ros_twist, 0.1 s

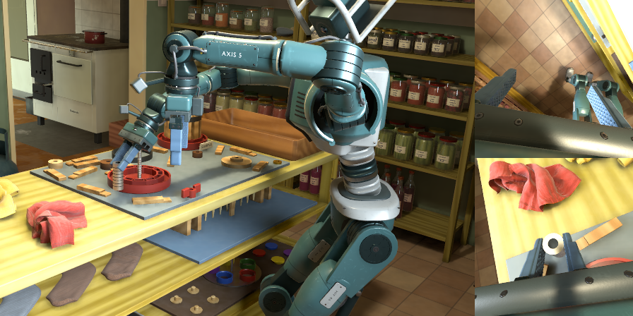R 626 4 919, 48 46 -74, 69 -72 0, 28. L 410 430 1100, 0 0 -100, 0 -100 0, 110. Base. Camera 286 1582 1446, 0 -96 -29, -100 -2 6

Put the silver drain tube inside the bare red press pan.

right_twist: {linear: {x: -0.024, y: -0.129, z: 0.267}, angular: {x: -0.01, y: -0.01, z: -0.24}}
right_gripper: {position: 0.000}
left_twist: {linear: {x: 0.000, y: 0.000, z: 0.000}, angular: {x: 0.00, y: 0.00, z: 0.00}}
left_gripper: {position: 0.110}
cmd_vel: {linear: {x: 0.000, y: 0.000}, angular: {z: 0.00}}
